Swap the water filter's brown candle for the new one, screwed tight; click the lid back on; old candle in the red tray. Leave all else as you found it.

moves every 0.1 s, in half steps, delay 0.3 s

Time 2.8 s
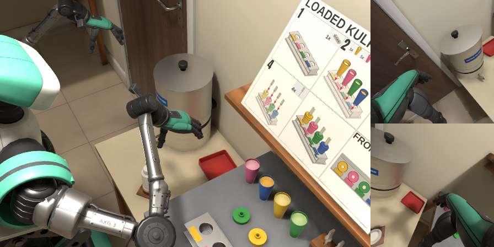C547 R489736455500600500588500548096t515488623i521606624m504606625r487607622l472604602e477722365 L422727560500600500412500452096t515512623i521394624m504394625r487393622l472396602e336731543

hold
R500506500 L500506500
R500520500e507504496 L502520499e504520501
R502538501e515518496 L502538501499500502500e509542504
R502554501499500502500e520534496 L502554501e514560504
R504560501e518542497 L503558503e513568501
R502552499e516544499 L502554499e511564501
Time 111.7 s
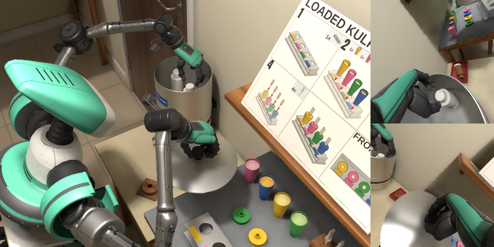C547 R502717429501600501583499556025t515526624i521566625m505567625r488561622l472563609e482719345 L500741529500600500409500542036t516479624i523427626m506428625r490459564l478460557e398712554

R470500613502482501500 L411484546500472500500e412506525
R475498615502482499500 L402496549500468500500l500501501
R481498616502480499500 L401500547500468500500
R489500615502480499500e511480590 L403502546501470502500e418542517
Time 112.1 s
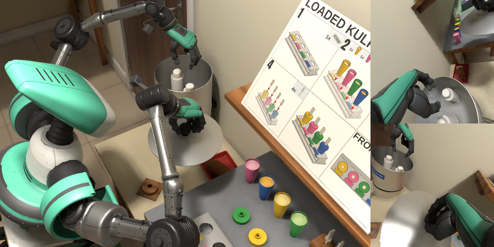C547 R493717451500600501575499566025t515526624i521566625m505567625r488561622l472563609e489712361 L493725533499600500406499534036t515479624i523427626m506428625r490460566l479460559e393708553

R495500616502478499500e505484590 L404502548501470502500e425550515
R500500616502478499500e500488589 L404502550501470502500
R502498616502478499500 L405500548501470502500
R506500615502480499500 L411502544499472502500
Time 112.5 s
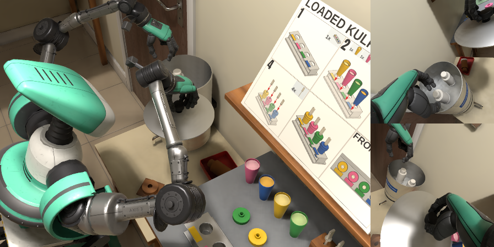C547 R489718474499600501566500575025t515526624i521566625m505567625r488561622l472563609e493707381 L473725543500600500401500513036t515479624i523427626m506428625r490460566l478461560e374714558

R508500616504480499500 L425500536499476502500
R508504616504482499500 L445500526501484502500
R508510616502484499500 L467500516501490502500
R509514614502488499500
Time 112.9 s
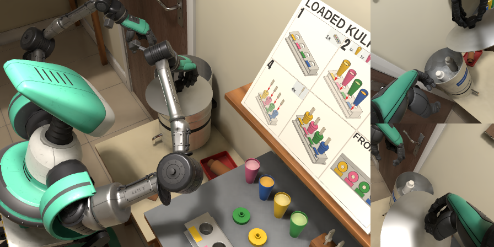C547 R489718495499600501555500583025t515526624i521566625m505567625r488561622l472563609e492705400 L456725552500600500400500494036t515479624i523427626m506428625r490460566l478461560e359723559

R508522610502492499500t504531489
R506528602e444498587
R506534579e450494560
R505532548e473498529
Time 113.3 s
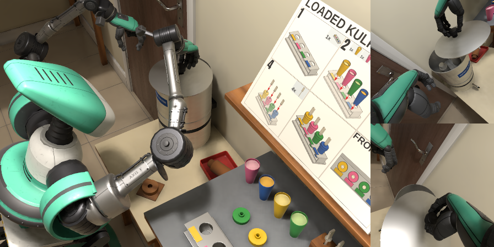C547 R490720522498600501544500590025t515526624i521566625m505567625r488561622l472563609e486706421 L446726557500600499402500483036t515479624i523427626m506428625r490460566l478461560e354726558

R505524519503500497500e495502505 Le502504501
R505512503
hold
hold
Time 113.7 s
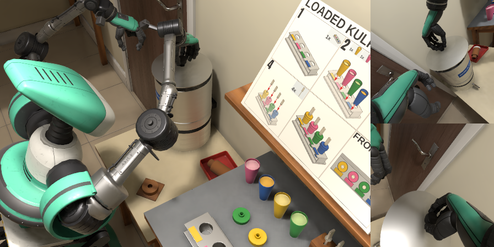C547 R491727539498600501542500591025t516526624i521566625m505567625r488561622l472563609e476706435 L446726557499600499401499483036t515479624i523427626m506428625r490460566l478461560e354726558

hold
hold
hold
R502498499
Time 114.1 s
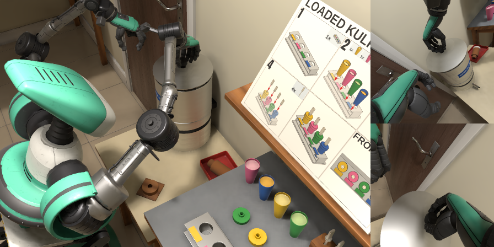C547 R491729539499600502542499591025t516526624i521566625m505567625r488561622l472563609e477706435 L446726557499600499401499483036t515479624i523427626m506428625r490460566l478461560e354726558

R501498498
hold
hold
hold
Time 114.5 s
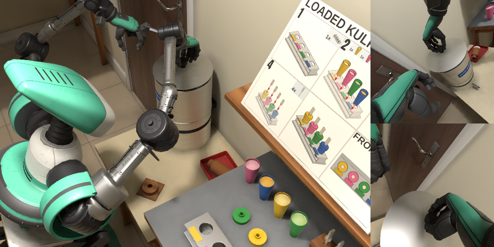C547 R491729539499600502542498591025t516526624i521566625m505567625r488561622l472563609e477706435 L446726557499600499401499483036t515479624i523427626m506428625r490460566l478461560e354726558

R500498500
R500502500
R500506500
R499510498
R499510498
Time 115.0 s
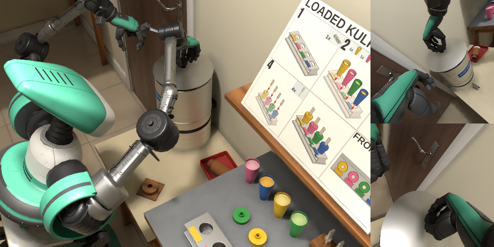C547 R492729539499600502542499591025t516526624i521566625m505567625r488561622l472563609e477706435 L446726557499600499401499483036t515479624i523427626m506428625r490460566l478461560e354726558

R499510498
R498508501
R498508501
R500512500
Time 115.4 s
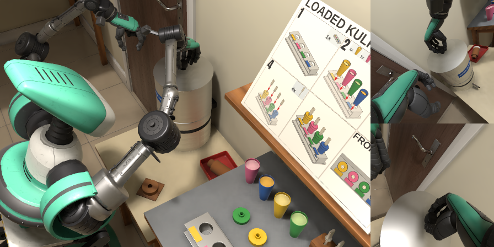C547 R492732539499600502542499591025t516526624i521566625m505567625r488561622l472563609e478707434 L446726557499600499401499483036t515479624i523427626m506428625r490460566l478461560e354726558

R500516500
R500520500
R500526500
R500530500
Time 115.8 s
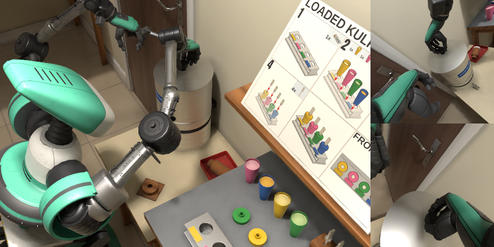C547 R492732539499600503542498591025t516526624i521566625m505567625r488561622l472563609e479707434 L446725556499600500401499483036t515479624i523427626m506428625r490460566l478461560e354726558

R500532500t503531488m500489497
R502500501500500500500 L502502501
R502500501498500501500
hold
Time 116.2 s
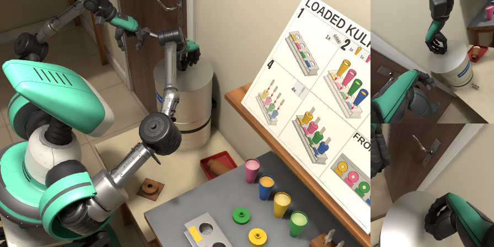C547 R491733539499600504542497591025t516527624i521566625m505567625r488561622l472563609e479708433 L446725556500600500401499483036t515479624i523427626m506428625r490460566l478461560e354726558

hold
hold
hold
R500498500
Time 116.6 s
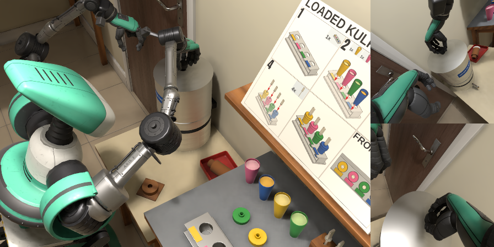C547 R491732539499600503542498591025t516527624i521566625m504567626r488561622l472563609e479708433 L446726556499600499401499483036t515479624i523427626m506428625r490460566l478461560e354727558

hold
hold
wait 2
R502502499500502500500t501516495i500491497m500494498
R502504501t500501500i500500501m500499500
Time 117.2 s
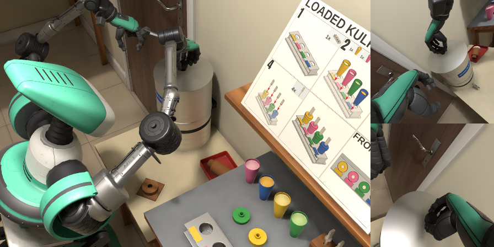C547 R491732539499600503542498591025t516527624i521566625m504567626r488561622l472563609e479707433 L446726556499600499401499483036t515479624i523427626m506428625r490460566l478461560e354726558

R502504501498504501500t500499500i500501500m500501500r500501500l500501500
R500504500499504502500t500499500i499502500m500502500r500502500l500502500
R500504500500504500500t500499500i500502500m500503500r500503500l500503500
R500502500500504500500t500498500i500503500m500503500r500504500l500504500
R500500500500504500500t500492500i500508500m500508500r500513500l500511500
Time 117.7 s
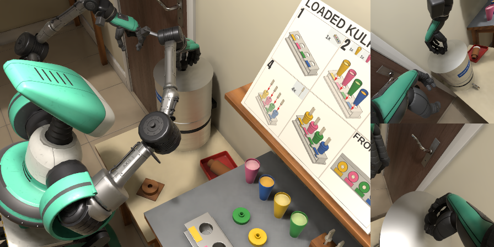C547 R492733539499600502544498590029t516524624i521568626m504568626r488561622l472563609e479707434 L446725556500600500401499483036t515479624i523427626m506428625r490460566l478461560e354726558

R498496501t500486500i500513500m500512500r500518500l501513500
R498480501t500484500i500516500m500515500r500515500l499520500
R499460496500498500500t500487500i500513500m500513499r500516500l501515499
R496440478500496500500l501509499
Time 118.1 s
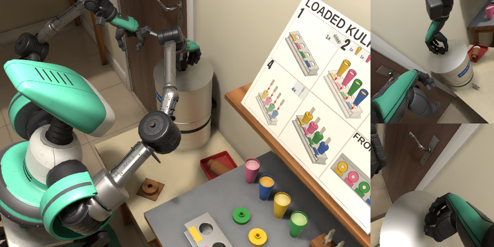C547 R492733539499600502546498589040t515519624i521574626m504574626r488571622l472572610e479707434 L446726556499600499401499483036t515479624i523427626m506428625r490460566l478461560e354726558

R491432455t500497500l501503499
R487446425498504499500
R482470401498512499500l500502499
R481486389498516501500
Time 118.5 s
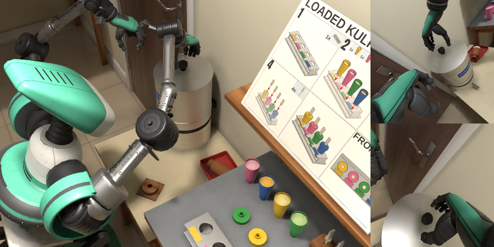C547 R491724537499600502545498589070t515504624i521589626m504589625r488589622l473590609e477705434 L446726557499600499401499483036t515479624i523427626m506428625r490460566l478461560e354726558

R481490389496516501500l500501500
R480492393496514501500l500499501
R481490404496512501500l500499501
R484492423496510501500l499500500
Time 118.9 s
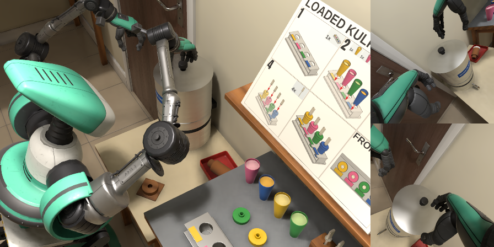C547 R488718517500600502552498586071t515504624i521589626m504590625r488590622l473592608e484699417 L446726556499600499401499483036t515479624i523427626m506428625r490460566l478461560e354726558

R489494447496508501500l500501500
R494498473
hold
hold
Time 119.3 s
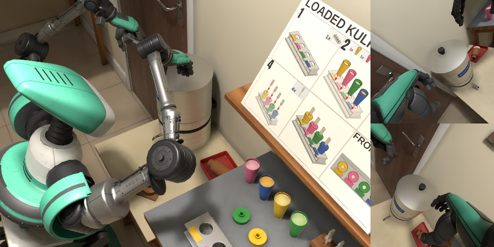C547 R485717501500600501558499581071t515504624i521589626m504590625r488590622l472590609e488697401 L446726556499600499401499483036t515479624i523427626m506428625r490460566l478461560e354726558

hold
R500500500
hold
hold
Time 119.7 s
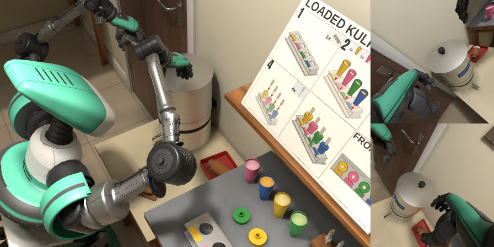C547 R484716497500600499559501580071t515504624i521589626m504590625r488590622l472592608e488697399 L446726556499600499401499483036t515479624i523427626m506428625r490460566l478461560e354726558

hold
hold
hold
hold
